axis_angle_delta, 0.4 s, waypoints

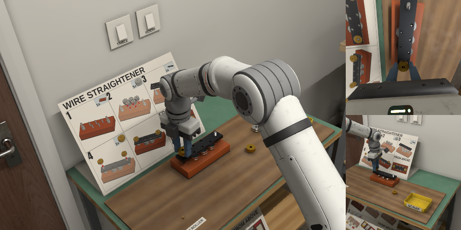R 598 -338 88, 0 0 -100, -98 21 0, 29. Camera 147 405 825, 44 -69 -57, -88 -47 -10

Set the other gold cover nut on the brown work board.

position: 0.0 0.0 0.2; rotation: -0.01 0.00 1.00 39.2; gripper: 1.9
